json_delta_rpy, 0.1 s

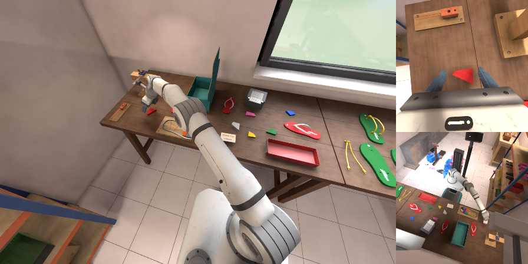R 555 676 58, 3 47 -88, 100 -6 0, 77. Base. Camera -5 171 685, 58 17 -80, 28 -96 0

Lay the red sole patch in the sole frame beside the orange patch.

{"arm": {"position": {"x": 0.0, "y": 0.1, "z": -7.3}}}
